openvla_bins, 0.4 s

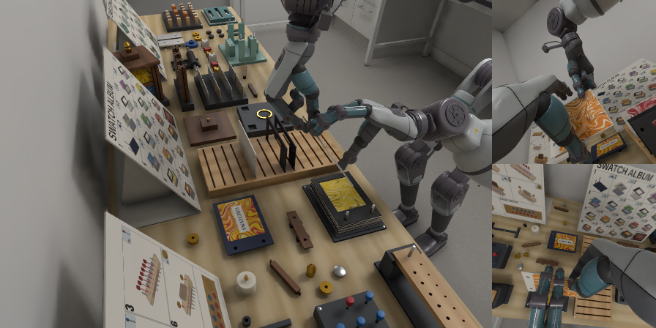R 131 -88 730, 53 73 43, -85 41 34, 0, tips 22 49 152, 26 66 155, 9 56 79. L 177 -38 728, -79 58 19, 53 51 68, 119, tips 22 19 149, 30 -134 151, 6 -134 152. Base. Camera 650, -1 -74 -67

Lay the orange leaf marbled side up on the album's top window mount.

128 128 128 128 128 128 1 128 128 128 128 128 128 128 128 128 125 131 129 128 127 129 218 128 119 129 128 138 129 128 137 128 128 128 128
